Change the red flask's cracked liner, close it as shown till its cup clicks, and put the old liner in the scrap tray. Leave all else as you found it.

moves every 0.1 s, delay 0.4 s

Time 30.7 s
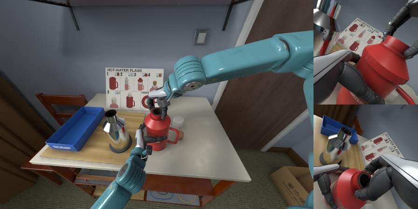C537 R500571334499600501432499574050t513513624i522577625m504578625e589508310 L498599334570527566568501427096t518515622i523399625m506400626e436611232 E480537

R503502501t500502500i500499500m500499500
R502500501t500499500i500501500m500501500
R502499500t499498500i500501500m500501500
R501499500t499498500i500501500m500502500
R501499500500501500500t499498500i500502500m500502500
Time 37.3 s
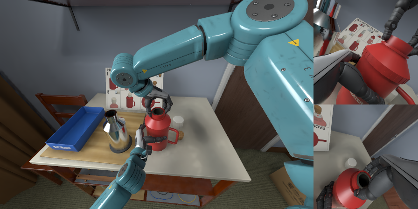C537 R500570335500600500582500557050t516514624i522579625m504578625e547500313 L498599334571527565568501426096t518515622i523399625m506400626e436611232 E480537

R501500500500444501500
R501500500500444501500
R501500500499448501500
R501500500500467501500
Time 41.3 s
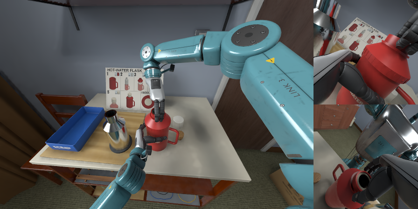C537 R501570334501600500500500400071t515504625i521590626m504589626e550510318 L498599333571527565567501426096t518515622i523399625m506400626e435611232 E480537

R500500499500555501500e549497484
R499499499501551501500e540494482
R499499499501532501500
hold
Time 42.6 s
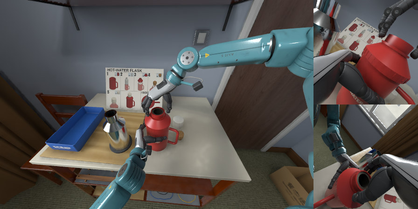C537 R501570334499600500402499482071t515504625i521590626m504589626e586507311 L498599333571527565567501426096t518515622i523399625m506400626e435611232 E480537

R500500501500479500500t500510500i500489500m500487500
R501501501500460500500t500503500i500498500m501497499
R501501500500449500500t500515498i500490499m501494498 L498504501
R501501500500446500500t501527494i500484497m501491496
R501501500500445500500t501530493i500480496m501488496
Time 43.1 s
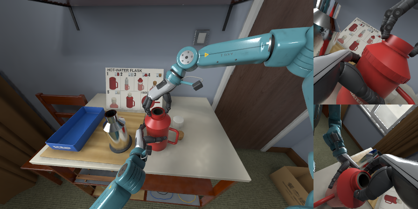C537 R501569334500600500402500479054t515512625i521582626m504581626e586507311 L498599333571527565567501426096t518515622i523399625m506400626e435611232 E480537

R501500500499446499500t502532492i499477495m501485496
R501500500500446499500e450504505
R501500500500446499500
R501500500500446499500i500479496
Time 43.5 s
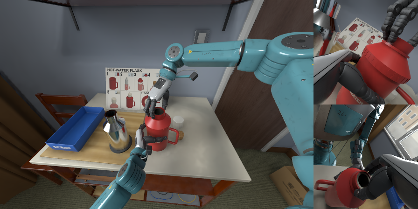C537 R501569334499600501443500418050t515514624i521580626m504579626e569516320 L498599333571527565567501426096t518515622i523399625m506400626e436611232 E480537

R500500501500446499500e463488492 Le499501500
R501500501500446500500e469480489
R501500501500447499500e480481488
R501500501500447499500
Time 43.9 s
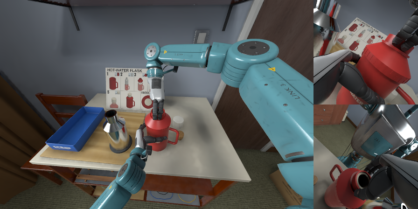C537 R501570334499600500508500400050t515514625i520579625m504578626e554518321 L498599333571527565567501426096t518515622i523399625m506400626e436611232 E480537

R500500501500446500500e496485493
R500500501500446500500e503476489
R501500501501446500500
R500500501500446500500e516481493
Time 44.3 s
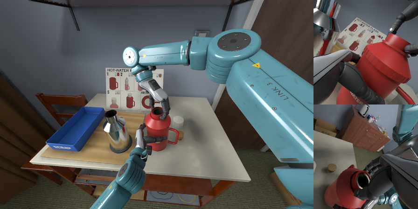C537 R501569334500600500581500442050t515513625i521579625m504578625e540511317 L498599333571527565567501426096t518515622i523399625m506400626e436611232 E480537

R500500501500446500500m501488497e520478491
R500500500500447500500
R500500500500447500500
R500501501500446500500
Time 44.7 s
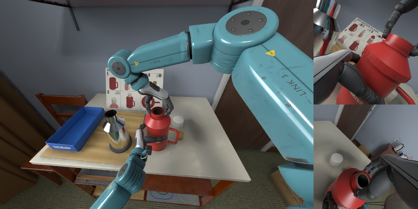C537 R501569335500600500600500507050t516513625i521579625m504578625e542505314 L498599334571527565567501426096t518515622i523399625m506400626e436611232 E480537

R500500500500446500500
R500500500500447500500
R500501500500447500500
R500501499499446501500t499533492
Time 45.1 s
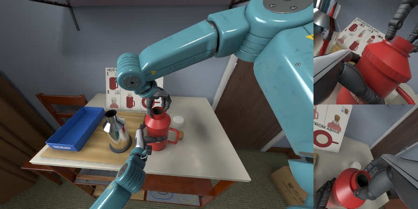C537 R501569335500600500567500575050t516513625i521579625m504578626e552498312 L498599334571527565567501426096t518515622i523399625m506400626e436611232 E480537

R500501499499446501500e552522494
R501501499500448501500
R501500499500451501500
R501499500499467501500
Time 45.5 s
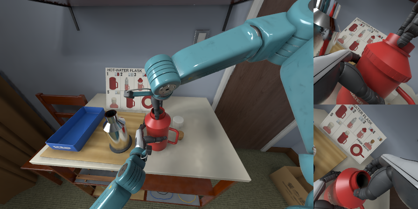C537 R500569334501600500495500600050t517514625i522579625m504578626e572502313 L498599334571527565567501426096t518515622i523399625m506400626e436611232 E480537

R500497501499486501500
R500496500
hold
hold
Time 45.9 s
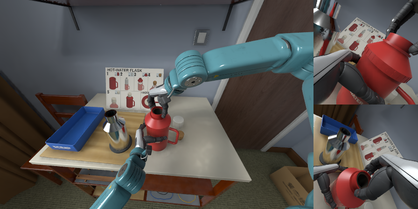C537 R501568334501600501428500570050t515514624i522579625m504579626e590510310 L498598333571527565567501426096t518515622i523399625m506400626e436611232 E480537

Rt503533492
hold
L500500500500500500500
hold
